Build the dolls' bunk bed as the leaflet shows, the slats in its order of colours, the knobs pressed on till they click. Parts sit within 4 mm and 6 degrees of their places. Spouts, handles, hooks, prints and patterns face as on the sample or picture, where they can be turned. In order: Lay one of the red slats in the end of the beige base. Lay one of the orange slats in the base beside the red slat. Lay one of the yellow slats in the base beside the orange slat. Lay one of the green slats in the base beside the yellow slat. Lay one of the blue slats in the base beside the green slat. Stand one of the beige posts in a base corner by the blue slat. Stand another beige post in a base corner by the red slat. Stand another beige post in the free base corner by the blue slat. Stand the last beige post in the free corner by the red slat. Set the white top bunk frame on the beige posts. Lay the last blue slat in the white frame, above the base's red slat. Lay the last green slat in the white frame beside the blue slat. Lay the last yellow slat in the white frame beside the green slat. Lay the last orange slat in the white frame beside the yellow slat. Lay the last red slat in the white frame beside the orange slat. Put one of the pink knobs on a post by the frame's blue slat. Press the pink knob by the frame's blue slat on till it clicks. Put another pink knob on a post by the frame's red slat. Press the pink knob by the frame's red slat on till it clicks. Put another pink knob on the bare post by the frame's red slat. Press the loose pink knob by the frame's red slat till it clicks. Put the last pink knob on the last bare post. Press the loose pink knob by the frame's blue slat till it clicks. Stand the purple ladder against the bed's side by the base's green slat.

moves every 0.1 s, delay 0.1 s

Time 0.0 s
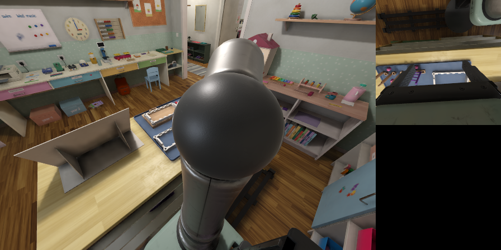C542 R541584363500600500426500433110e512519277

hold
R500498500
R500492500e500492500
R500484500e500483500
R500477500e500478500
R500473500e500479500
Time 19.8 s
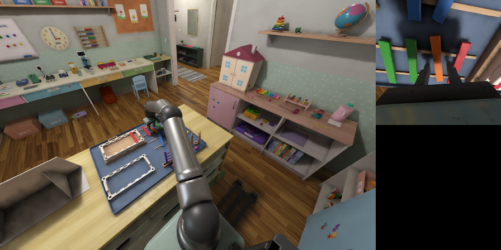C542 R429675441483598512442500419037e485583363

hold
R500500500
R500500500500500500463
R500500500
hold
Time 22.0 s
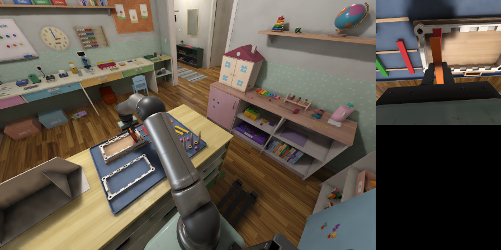C542 R402658409486598516426500433018e470562344

R490518488
R497515496500501500500
R500509500
hold
hold
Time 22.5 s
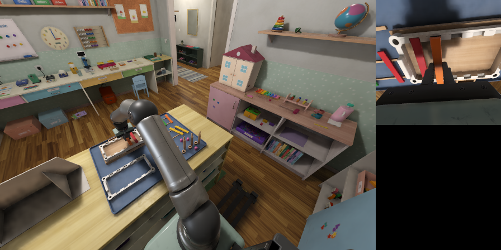C542 R397666403487598516423500436018e464564342

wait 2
R500501500
R499502500
R499504500
R500505500
R501505500
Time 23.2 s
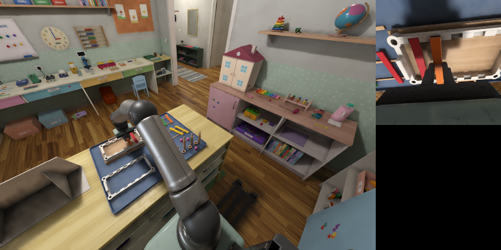C542 R396667403487598516423500436018e464565343

R500505500
R500505500
R500504500
hold
hold
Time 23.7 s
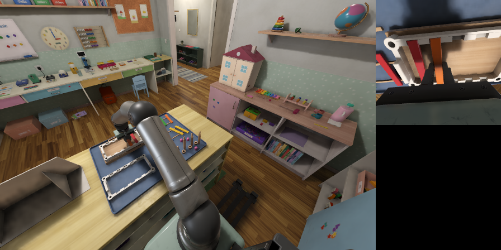C542 R397669403487598516423500436018e464566343

R500500500
hold
hold
hold
R500500500500500500512
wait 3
R500498500
R500492500
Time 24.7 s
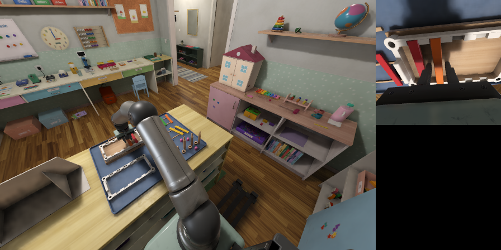C542 R397669403487598516423500436030e464566343

R502484501
R508474503499499499500
R518472507499498499500
R531480512498497499500
R541492515497495498500
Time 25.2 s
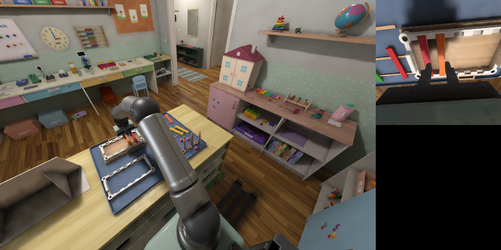C542 R400659405487598515424500435030e468560342

R546499517497495497500
R548501518498495497500
R549501519498494498500
R550502518497494498500
R550502518497495497500
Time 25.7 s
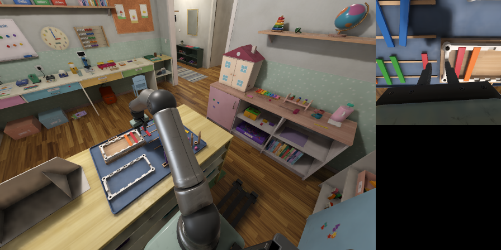C542 R425657414490599510431500428030e482557347

R549502518498495497500
R549502518498495497500
R549502518497495497500
R549503519498495497500
R549506518498495497500
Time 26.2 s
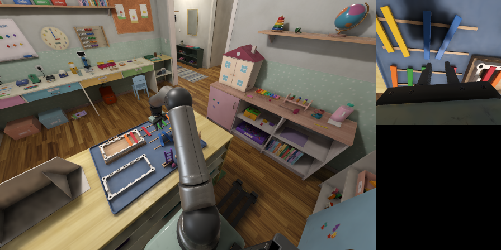C542 R450658423494600505438500422030e496558352

R549508518498495497500e524511511
R544511517498495497500
R536516513499496498500
R524519509499497498500
R512518505
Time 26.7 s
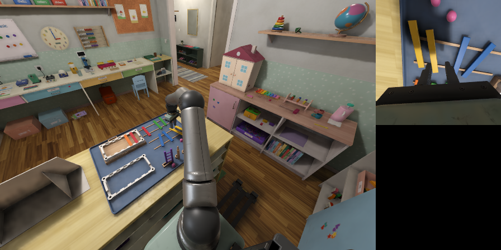C542 R477664433499600500446500416030e507564358

R503514501
hold
R499502500
hold
hold
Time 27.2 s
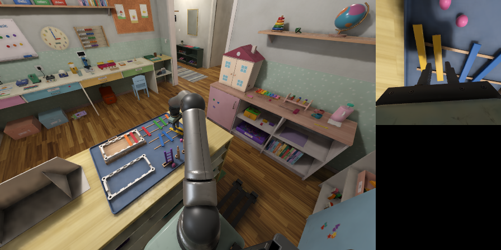C542 R480669434500600500447500415030e508567360

R500507499500500500507
R500514499
R500517499
R500515500
R500510500
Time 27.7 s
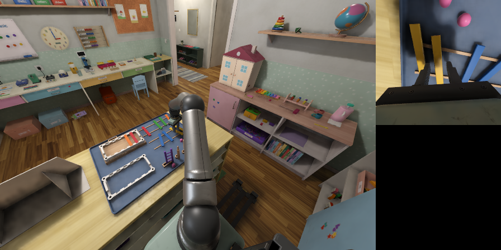C542 R480674434500600500447500415037e508570361

hold
hold
R500500500500500500463
R500500500
hold
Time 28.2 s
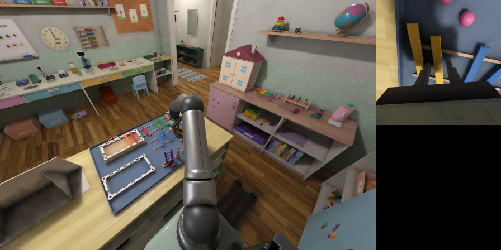C542 R480677434500600500447500415036e507571362

hold
R500499500
R500492500
R497483499
R486473494500502500500
